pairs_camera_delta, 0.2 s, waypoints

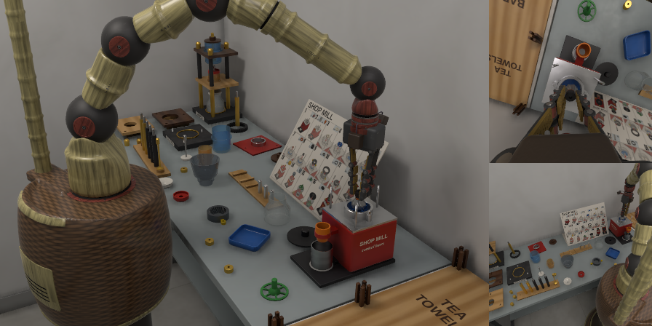R 293 65 1468, 2 90 43, -75 -27 61, 22. Camera 907, -2 -90 -43

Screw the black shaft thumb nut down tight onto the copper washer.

position x=-1 y=-1 z=+1 rotation rx=+1.2 ry=+25.6 rz=+12.5 grip=+15
